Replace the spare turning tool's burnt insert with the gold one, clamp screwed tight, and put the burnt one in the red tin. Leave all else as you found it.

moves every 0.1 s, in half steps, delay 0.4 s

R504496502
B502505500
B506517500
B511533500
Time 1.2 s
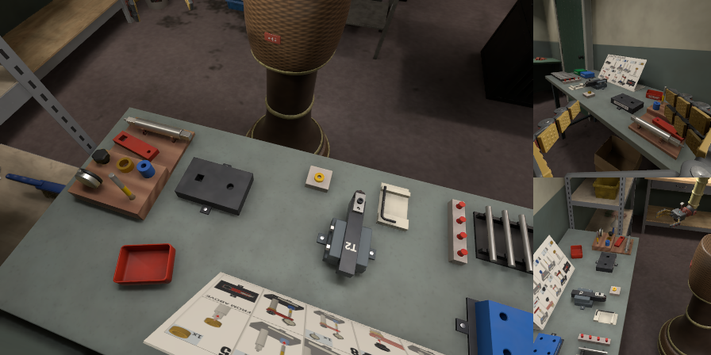C559 R429597435541507409410489458132e428491500

B515546500
R511496493 B517553500
B518552500
B516545500
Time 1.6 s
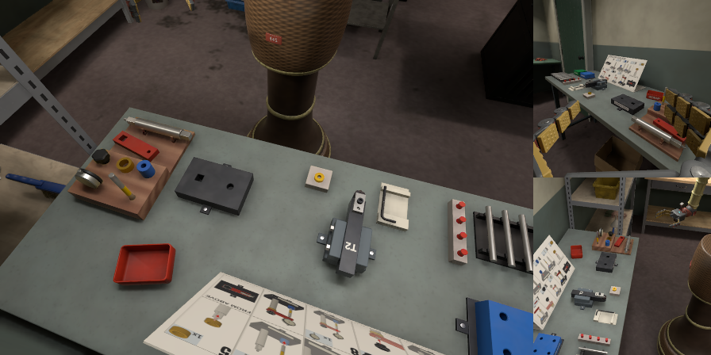C559 R432597432541506409410489458132e433491495

B511532500
hold
hold
hold
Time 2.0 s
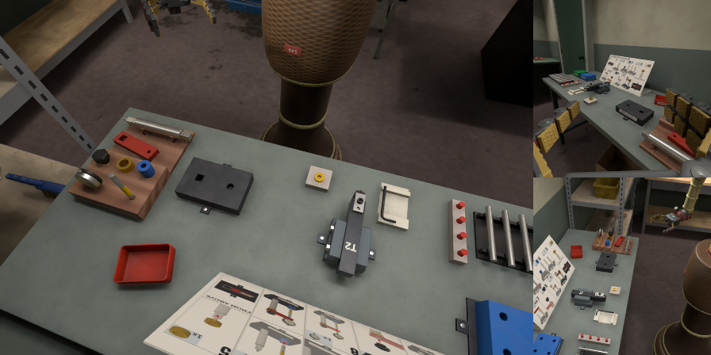C559 R448597416541507409410489458132e444491483

hold
hold
hold
hold
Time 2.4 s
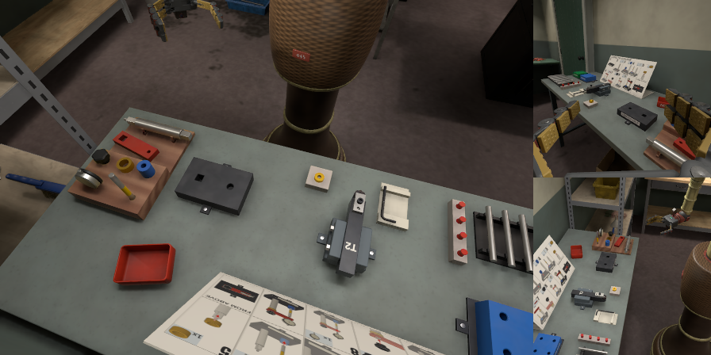C559 R450597414541507409410489458132e450491478

hold
hold
hold
hold
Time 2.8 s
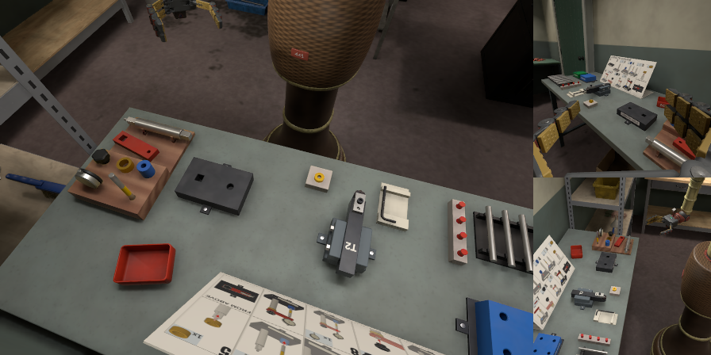C559 R451597413541507409410489458132e450491477

R525496484502498500460
R549494466504498498460
R576492448511492493460
R589490436519488486500
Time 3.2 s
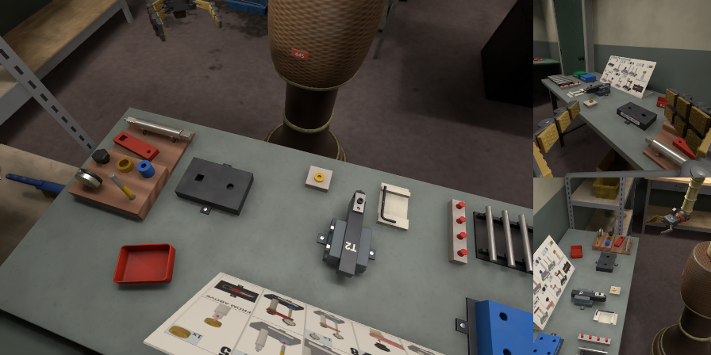C559 R451597413541507409410489458132e450491477

R597492432531480481500
R599492432538478479460
R597492434548476478460
R595492436554478477460
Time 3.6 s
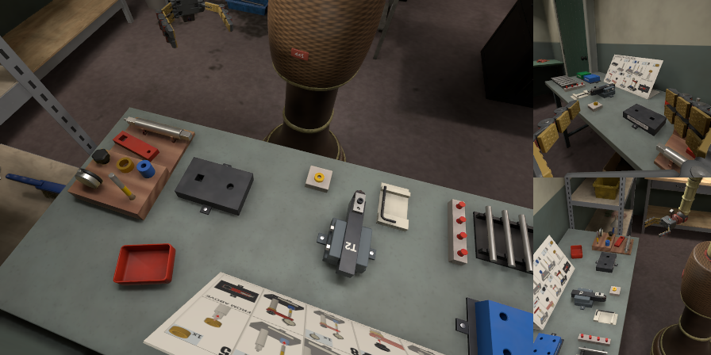C559 R463596404546511412412497453130e454486468

R591492438561480481460
R589492438563482485460
R589492438565486491460
R589492438566492497460
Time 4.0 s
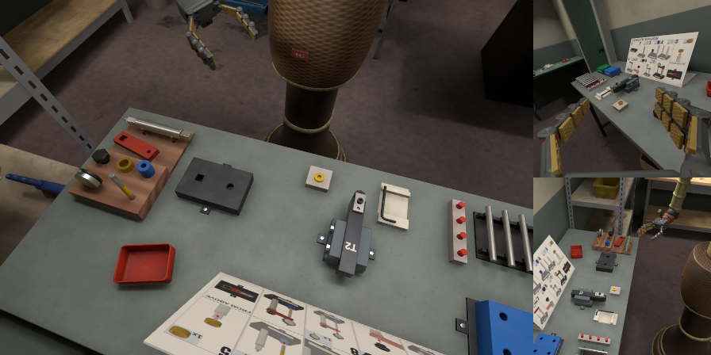C559 R482595389562528426421526444098e466476451

R591492438564498503460
R591492436563504509460
R593492434557510513500
R593490432551516516500
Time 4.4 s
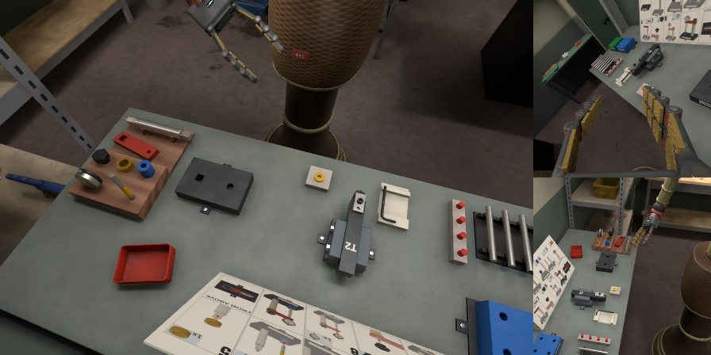C559 R497595378571547447430554453066e479467440

R597492430544522518500
R596490428538526519500
R598490426528528518500
R600490425519528514500
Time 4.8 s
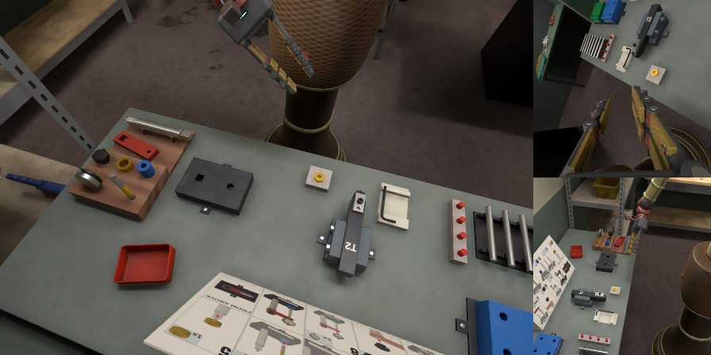C559 R517594362565571472424564485025e505456428

R600490425513526511500
R598490426509524507500
R593490430504520504500
R583492437500514502500
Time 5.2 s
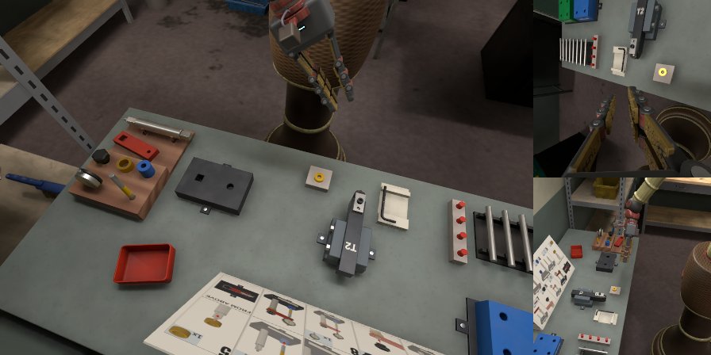C559 R537593346551583478417554512021e523453424

R566492448498508500500
R551492462498506498500
R527494482
R508496495
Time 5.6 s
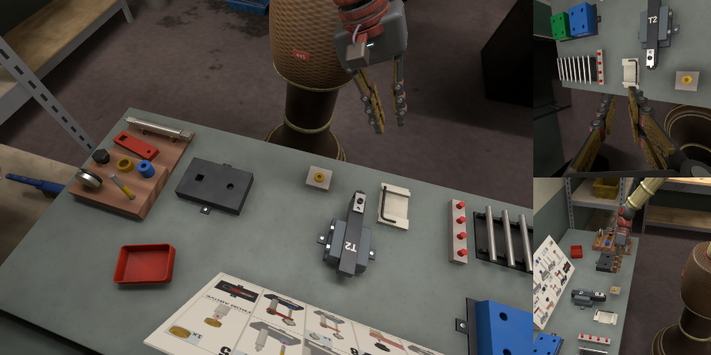C559 R556592331544587476417549525021e535454419

hold
hold
hold
hold
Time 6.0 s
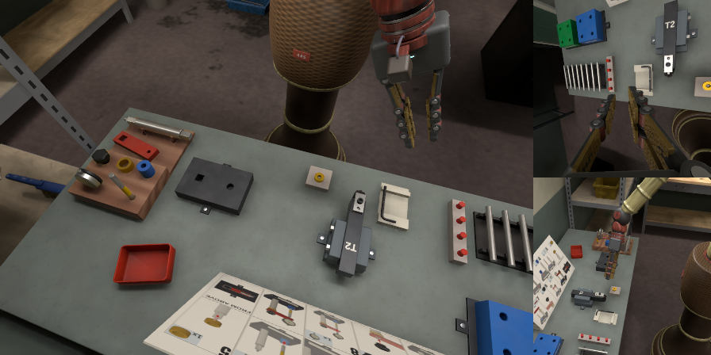C559 R563591325544586475417550527021e538455416

R499494506
hold
hold
hold
hold
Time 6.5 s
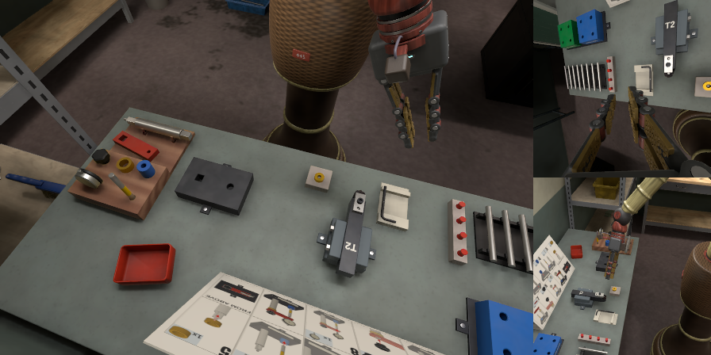C559 R563591325544586474418550527021e538455416

hold
R498502502e499512488
R498514504e499524488
R498530504e499538488
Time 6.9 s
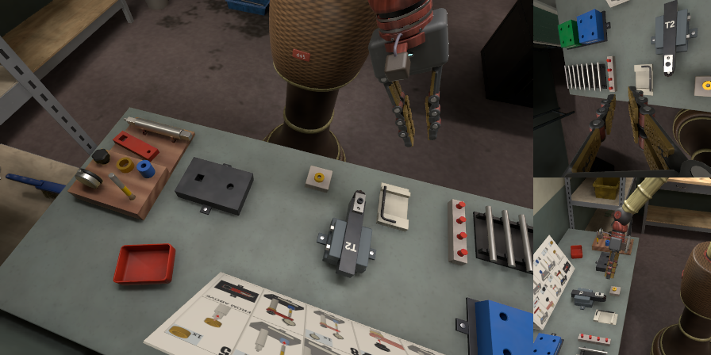C559 R563591326544586474418550527021e538455417

R500542504e501548486
R500542502e501548486
R500538502e501546488
R498534504e499544490
R498532504e499542490
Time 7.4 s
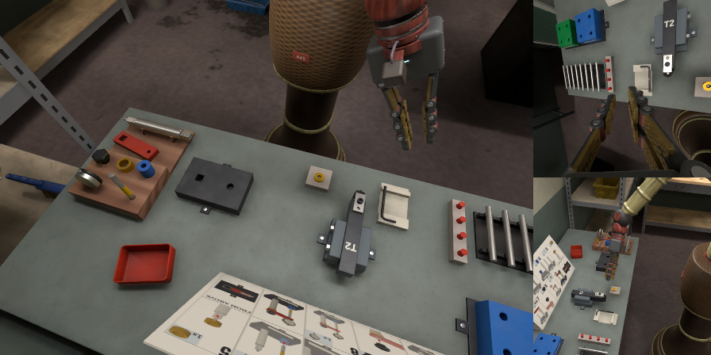C559 R563595326544586475418550527021e538460416

R498528504e499540492
R498530504e499542492
R500534504e499544492
R500534504e501546490
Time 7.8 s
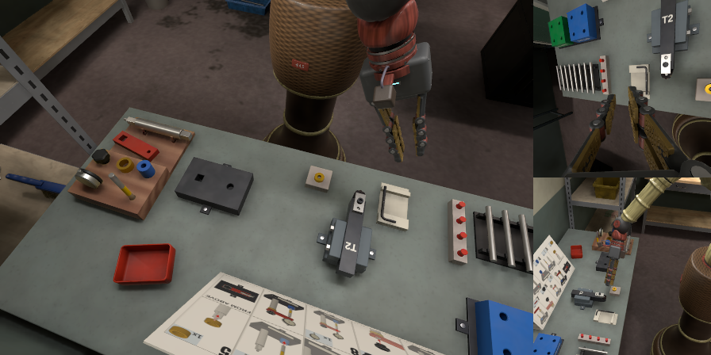C559 R563604326544586475418550527021e538468415

R500530502e499542492
R498530502e499542492
R498532502e499542492
R498532504e499544490
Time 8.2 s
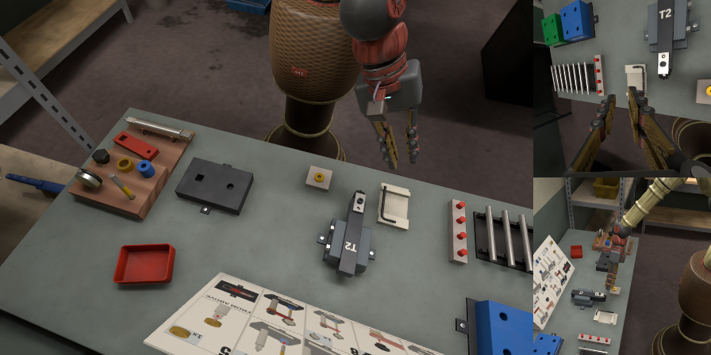C559 R563611326544586474418550527021e538475415

R498530504e499542492
R498530504e499542492
R500532504e501542492
R500532502e501542490
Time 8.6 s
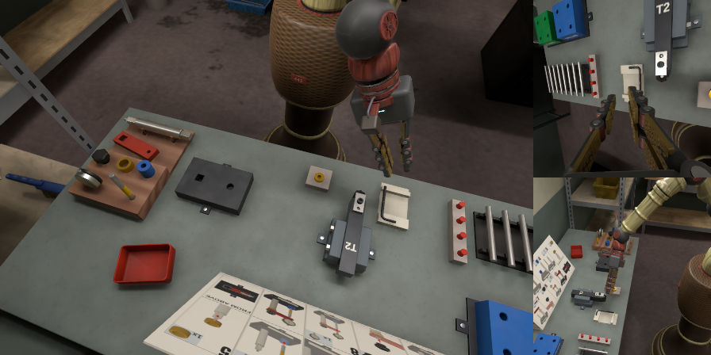C559 R563618326544586474418550527021e538482415

R500530502e501542490
R498528502e499540492
R498520504e500536498
Re500524498
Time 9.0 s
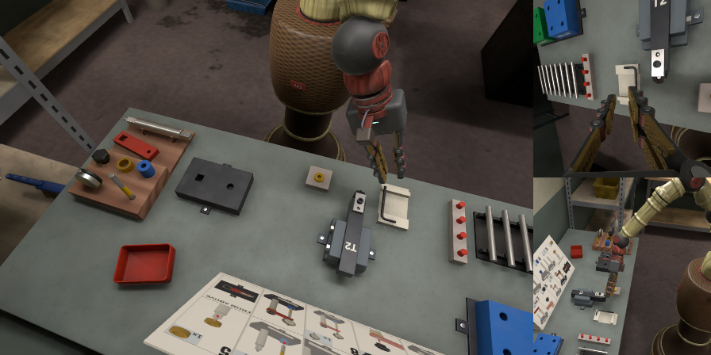C559 R563625326544586474418550527021e538489415

hold
hold
hold
hold
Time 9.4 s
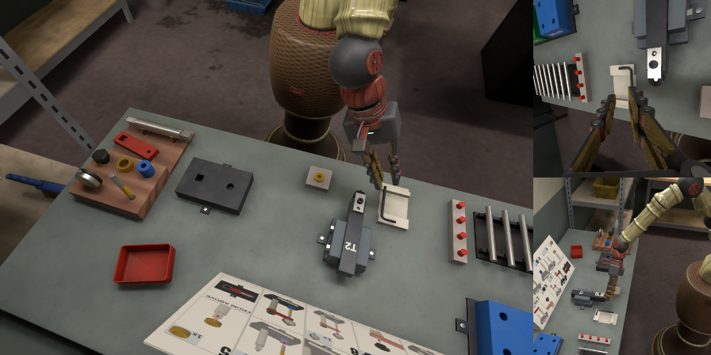C559 R563631326544586474418550527021e538495416

hold
R502518500500498500491
R506538498
R508556495
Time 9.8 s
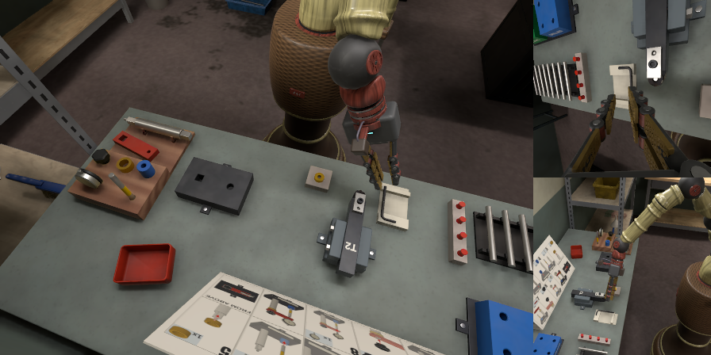C559 R563630326544586474418550527021e538494416

R507554493500500500500
R508550495
R508546497
R508536497
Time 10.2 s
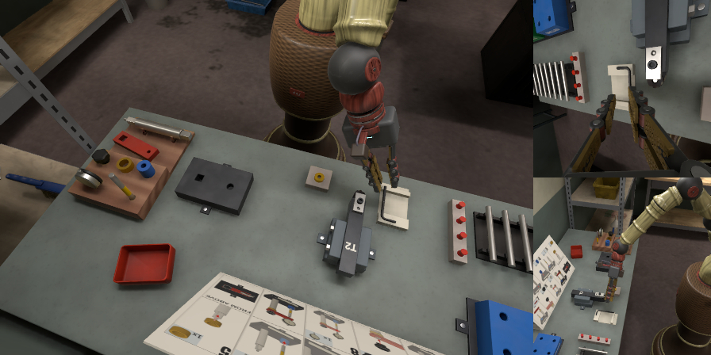C559 R564636325544586475418550526020e538498412

R508526497
R508516497
R508514499
hold
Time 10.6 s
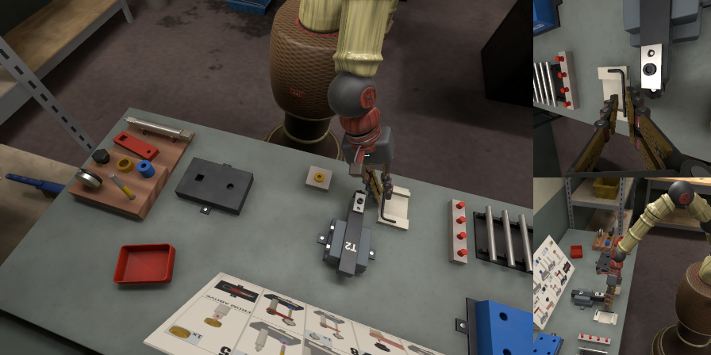C559 R565647324544586476417550526012e539505406

hold
hold
hold
hold
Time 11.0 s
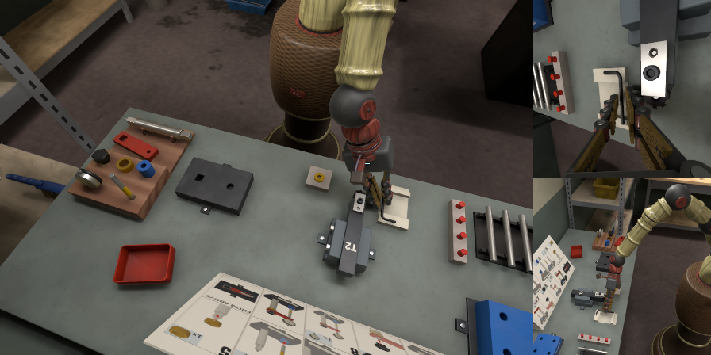C559 R567651323544586475417550526012e540507403

R500498502500498500487
R500496502
hold
hold
hold
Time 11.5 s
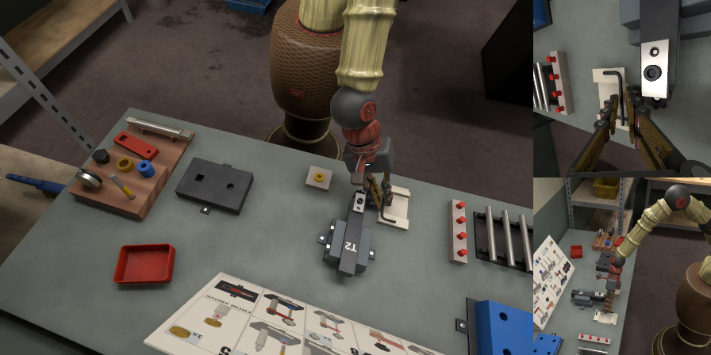C559 R567651323544586475417550526012e540507403

hold
hold
hold
hold
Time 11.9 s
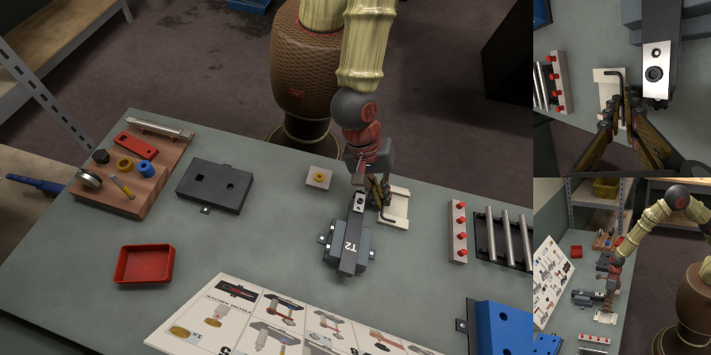C559 R567651323544586476417550526005e540507403

hold
hold
hold
hold
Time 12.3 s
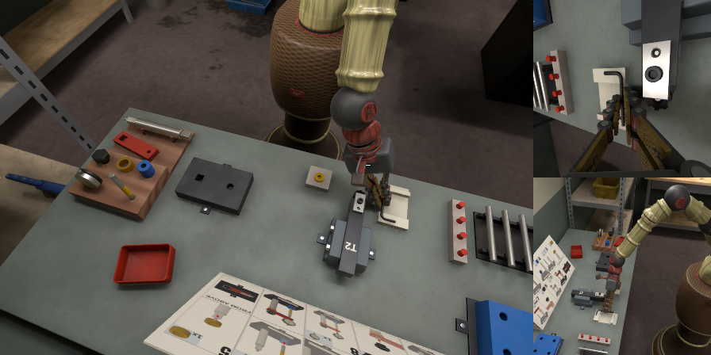C559 R567651323544586476417550526005e540507403

hold
R498484504
R498466504
R500446502496498500500
R500436504490490501500
R500428502478476506500
R496424500461456509500
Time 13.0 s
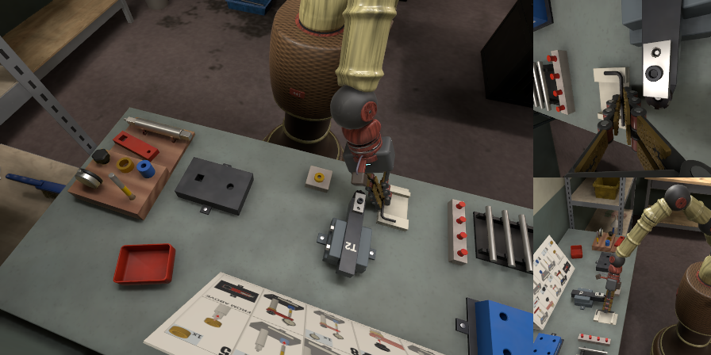C559 R567648323544586475417550526005e540505405

R494426499445444517500
R488438501440440521500
R484446499438440525500
R478454496436442529500
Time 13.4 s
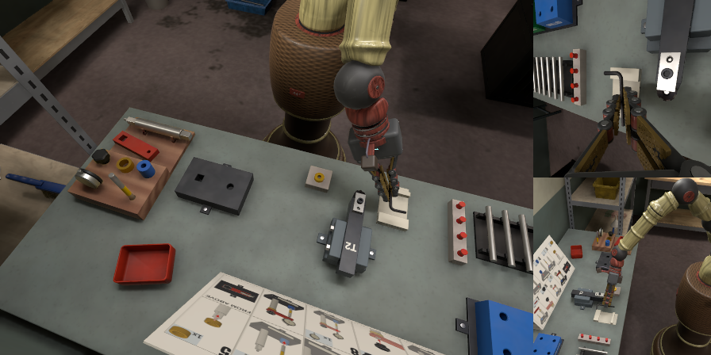C559 R567637323545585472414549512005e540500411

R473462492437444533500e488496529
R467468493437448539500e490498523
R463474495437450543500
R459478493438454547500
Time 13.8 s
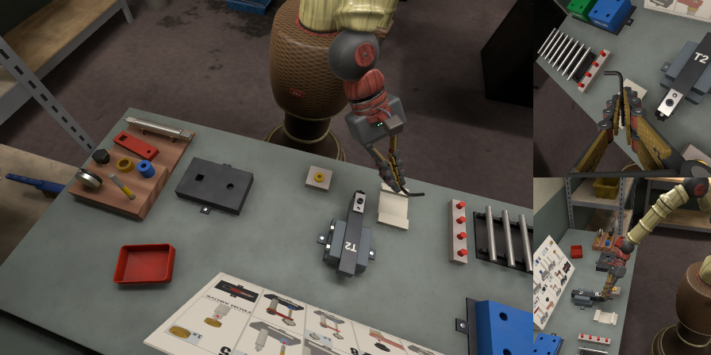C559 R564624322547576455415524453005e538493423

R457484494438456551500
R455490492441460557500
R451494492441462561500
R445498491443464567500
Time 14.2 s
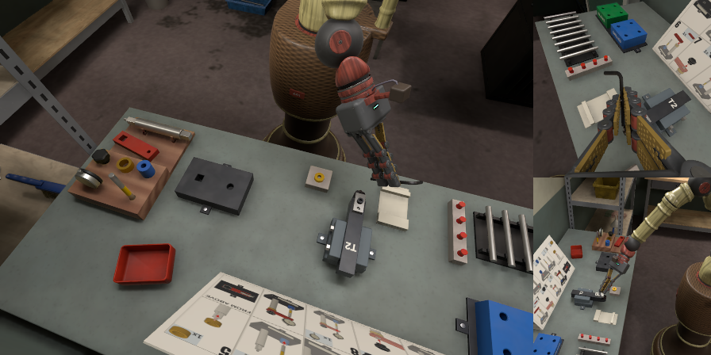C559 R557619320544567440437476427005e536493429

R439502489447468567500
R439510489459476558500
R443518491470484545500
R463526495484492525500
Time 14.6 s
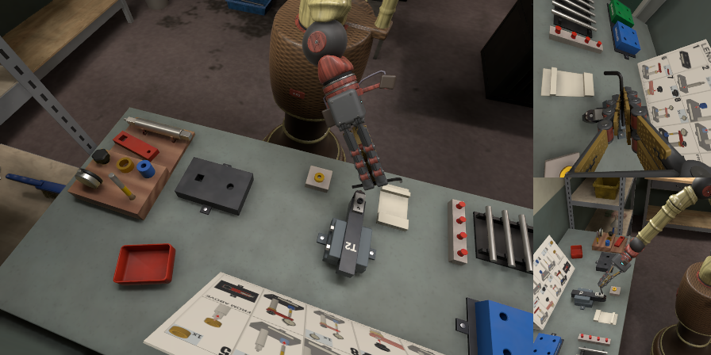C559 R548619318536556426477428434005e535498435

R484530499493496511500
R498518502
R500506504500500502500
hold
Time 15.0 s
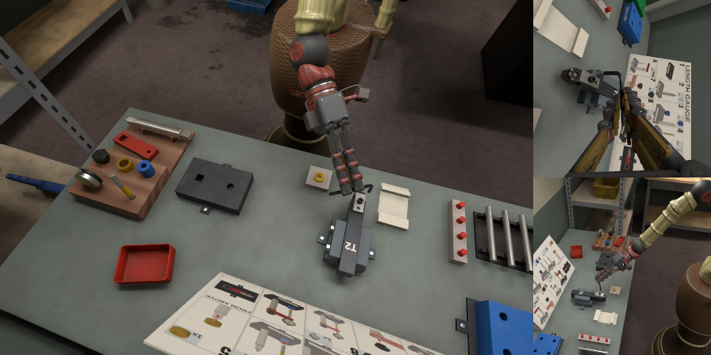C559 R537623316529550418510414450005e532506436

hold
hold
R500504502498502500500
R502512500496504500500
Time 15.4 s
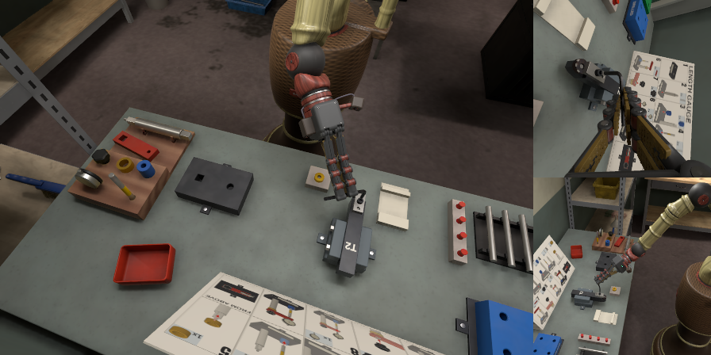C559 R537625316529550418511414451005e532507435

R502514502
R500508502
R498504504
R498504504
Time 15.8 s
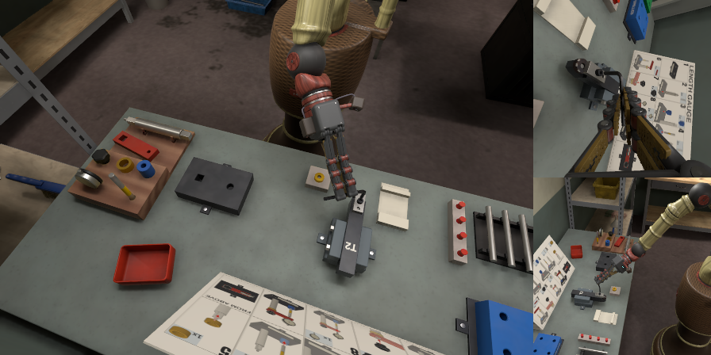C559 R537627315528549418511413452005e532509434

hold
R498502504500500502500
hold
hold
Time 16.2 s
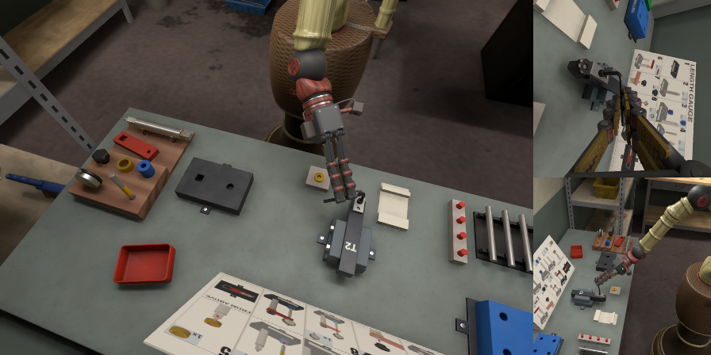C559 R537628315527548417510413453005e532510434

R500500504
R500498506
hold
R499500506
R498498504500496500500
R496496502500494500500
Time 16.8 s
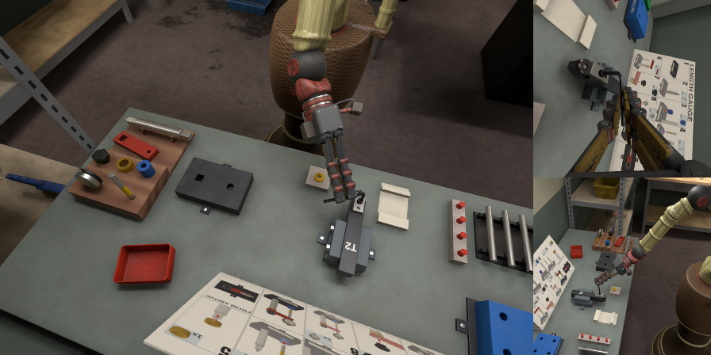C559 R537628315527548417510412453005e532510434

R498496500500500500500
R498496500500508500500
R500494502
R502494500
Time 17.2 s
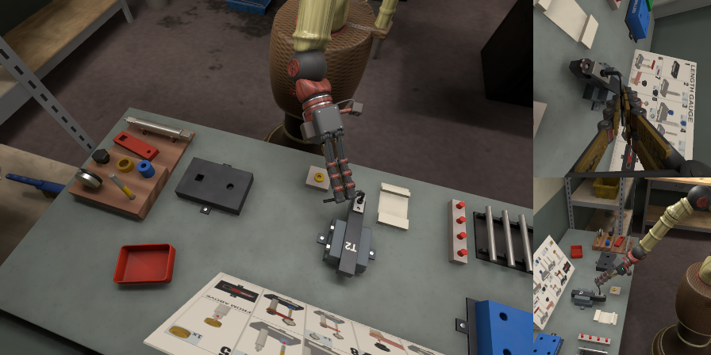C559 R537629315529548417511413453005e532510433

R502496502500494500500
R502498504500490500500
R500500504500496500500
R499500506500504500500
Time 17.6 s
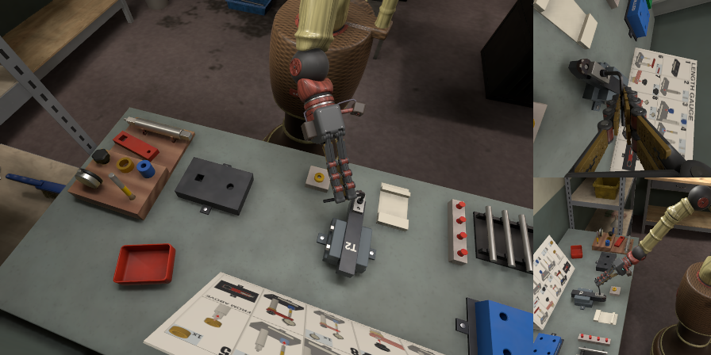C559 R537629315526549417510413452005e533510434

hold
hold
hold
R498498502
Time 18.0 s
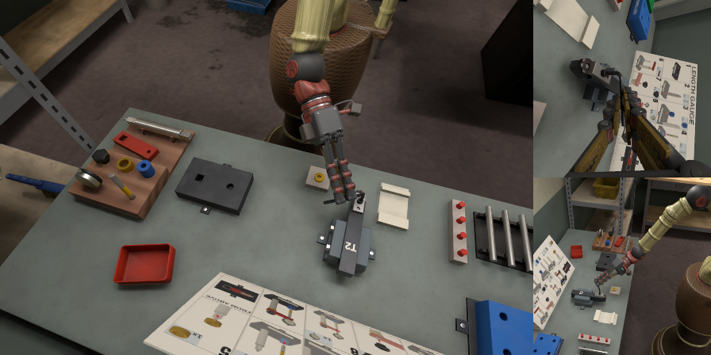C559 R537629315528549417511413452005e532510433

hold
R498496500498496500500
R500496496498488500500
R499496492500480500500
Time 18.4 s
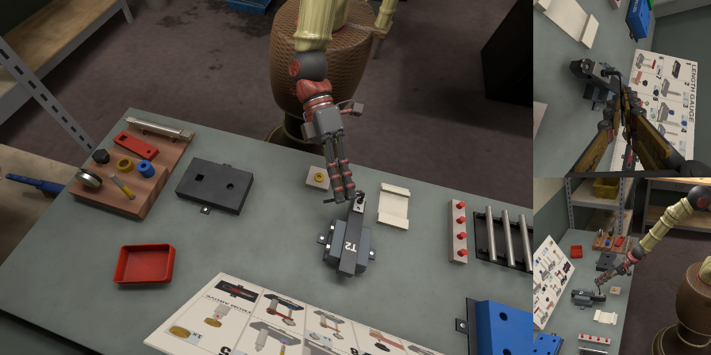C559 R537629315527549417511413452005e532510433

R499496490500476500500
R501496490498474500500
R501496490496472500500
R503496488498470500500
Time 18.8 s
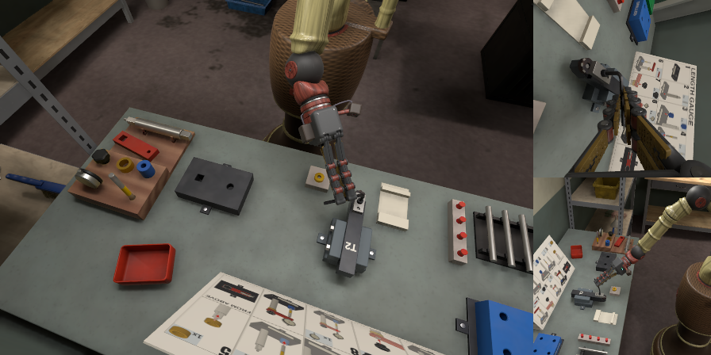C559 R537629314533549419514413453005e530511431

R503496488498470500500
R505494488498468500500
R505494488496468500500
R505496488498468500500
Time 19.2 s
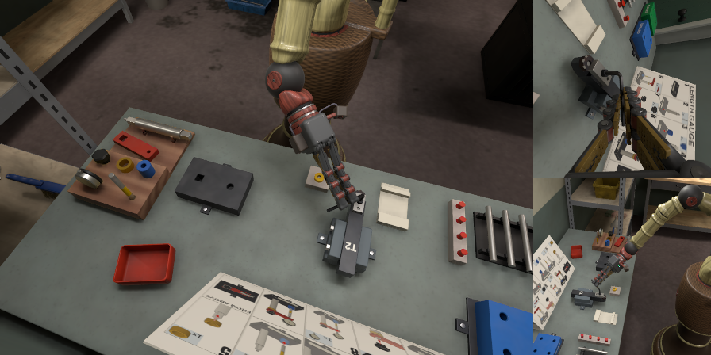C559 R538629312547549427522413456005e525512426

R505496488498468500500
R507496487498468500500
R507494489496470500500
R507494489496472500500
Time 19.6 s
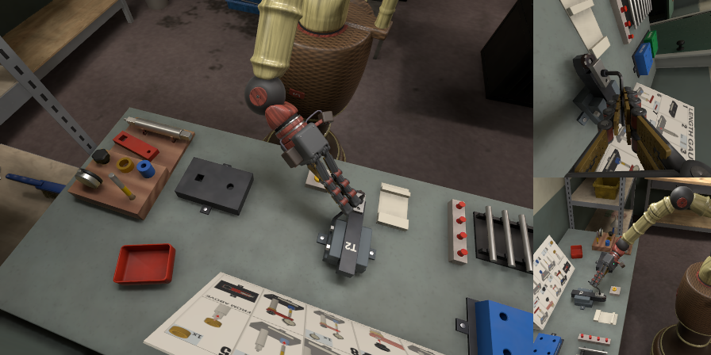C559 R539629309565549442533413463005e519518416

R507494489496474500500
R505494492496476500500
R505494492496480500500
R503494494496486500500
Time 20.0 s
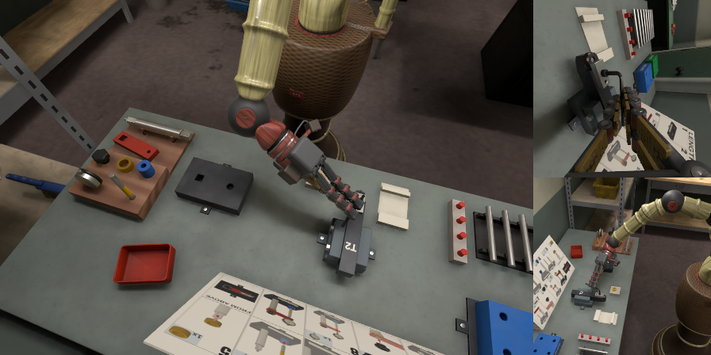C559 R540630307577549458540413471005e515524408

hold
hold
hold
R498496502498504500500
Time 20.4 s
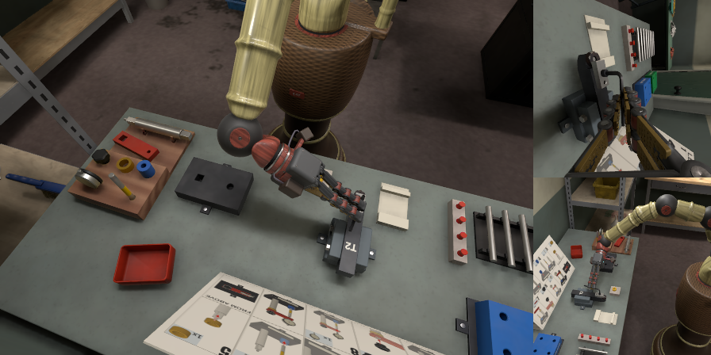C559 R542630306582549471544413478005e513529403

R496496504498506500500
hold
R498492504
R498490504
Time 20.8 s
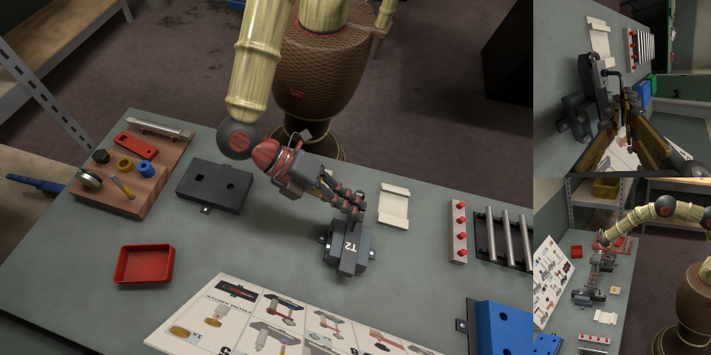C559 R542630306582549471544413478005e513529403

R500488502
R498484502
R500480504500502500500
R504466506504504500500
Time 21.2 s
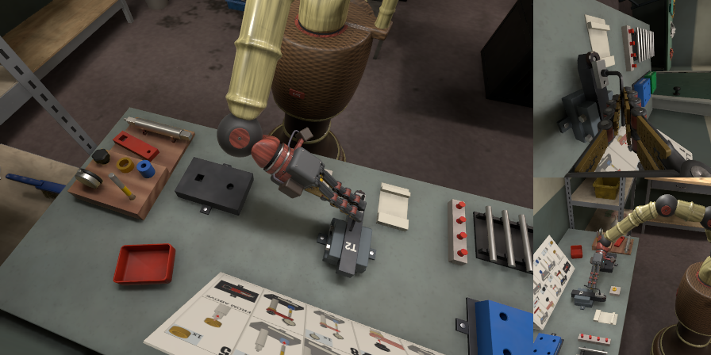C559 R541629306582548469543413478005e514528404

R513456511512508499500
R526454518532516497500
R540462527554528496500
R549474530570540492500
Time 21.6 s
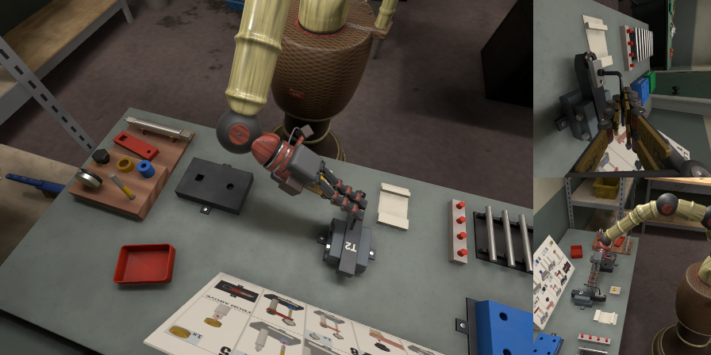C559 R542626306581549468543413477005e514525406

R547484528576548492500
R540494527578552492500
R536494525578556494500
R534498523578558494500
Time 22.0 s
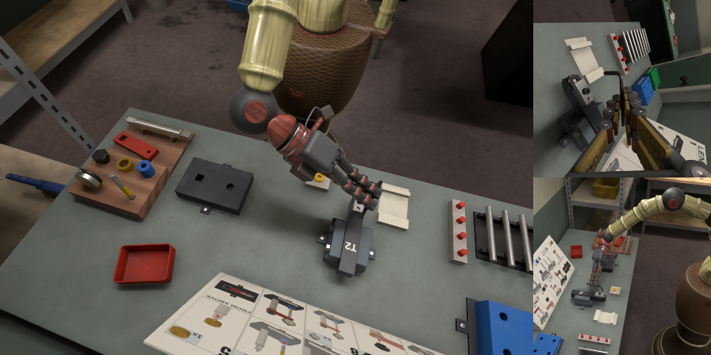C559 R549619310577556470533424444005e520515410

R536500523576562494500
R534504523572566494500
R532506523568568494500
R530512522566570495500
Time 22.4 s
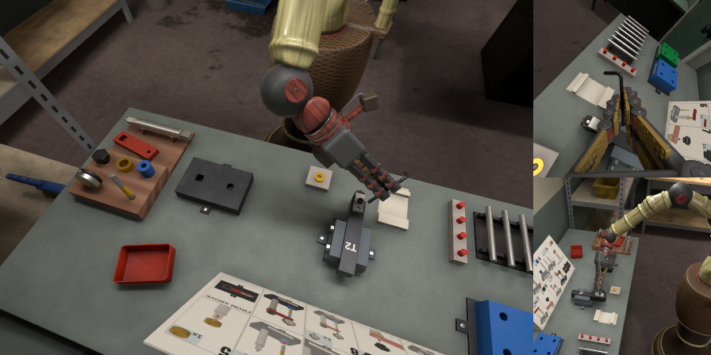C559 R557619315570567475500465406005e527508413

R528518520564572495500
R526526518562574495500
R521530516558576495500
R517534513554578496500
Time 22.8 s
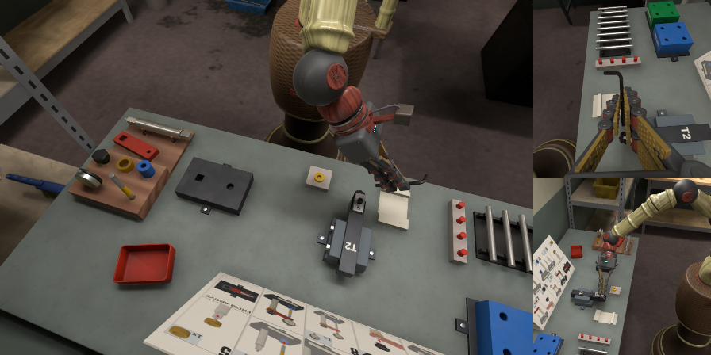C559 R564621318563575478455511411005e533503415

R513540511552580496500
R509550509548582496500
R505558508544578496500
R500562504534564497500
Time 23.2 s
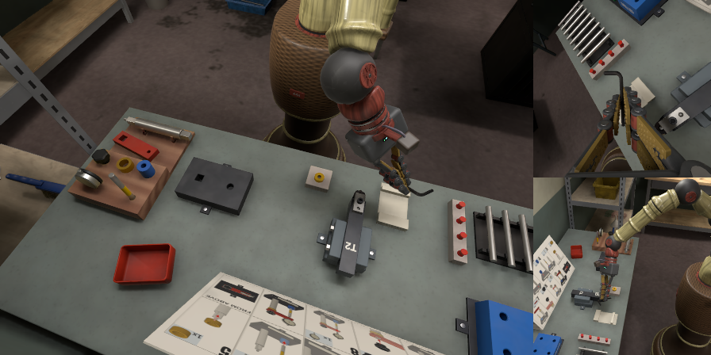C559 R568627321554581479421542456005e538502415

R498560502522546498500
R498550504510524499500
R498536504504510500500
R498526502500502500500
